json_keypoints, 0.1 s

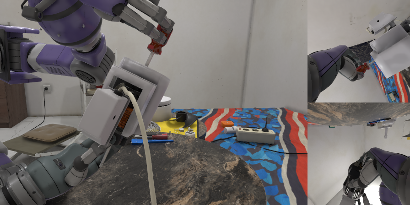R 702 108 241, 55 46 69, -41 88 -26, 75, tips 22 4 124, 21 95 125, 4 94 125, -13 94 122. L 738 166 405, 33 83 -45, -91 41 10, 19, tips 15 -29 124, 24 -64 125, 6 -63 125, -10 -43 55. Camera 960 -124 375, -60 77 -23, 79 62 2
{"right": {"points": [635.7, 52.8, 157.3, 721.3, 66.4, 253.1, 682.5, 150.1, 228.2], "thumb": [22.5, 4.3, 124.4], "index": [20.8, 95.1, 125.4], "middle": [4.3, 94.5, 125.2], "ring": [-12.6, 93.5, 122.1]}, "left": {"points": [699.1, 66.3, 459.3, 720.3, 174.0, 406.9, 755.9, 157.9, 403.0], "thumb": [15.2, -29.2, 124.3], "index": [24.2, -63.6, 125.0], "middle": [5.7, -63.3, 124.9], "ring": [-10.1, -43.1, 55.3]}}

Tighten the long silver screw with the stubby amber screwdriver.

{"right": {"points": [635.9, 53.2, 159.2, 718.2, 73.1, 253.3, 685.5, 143.8, 232.4], "thumb": [19.2, 63.4, 106.3], "index": [20.4, 57.8, 122.6], "middle": [4.4, 75.1, 122.3], "ring": [-11.9, 85.2, 122.3]}, "left": {"points": [698.2, 65.8, 457.4, 726.3, 170.3, 404.1, 748.2, 160.3, 401.7], "thumb": [16.7, -44.2, 120.3], "index": [22.4, -54.5, 122.3], "middle": [5.5, -58.3, 123.1], "ring": [-10.1, -43.1, 55.2]}}
